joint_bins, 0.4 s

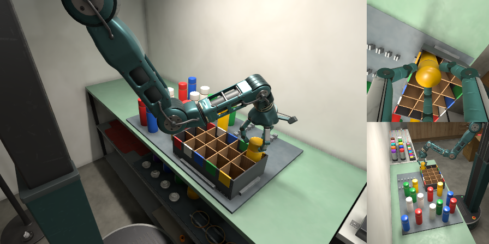R joints 30 22 92 17 -77 156, 507 -213 168, 0 1 -100, -100 8 0, 55, tips 0 -35 152, 32 18 152, -31 18 153. Torso joints 755. Base. Camera -94 -522 632, 54 66 -52, 78 -63 0

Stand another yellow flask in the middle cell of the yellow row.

127 132 139 126 113 129 131 128 122 128 132 131 128 123 131 128 128 128 128 128
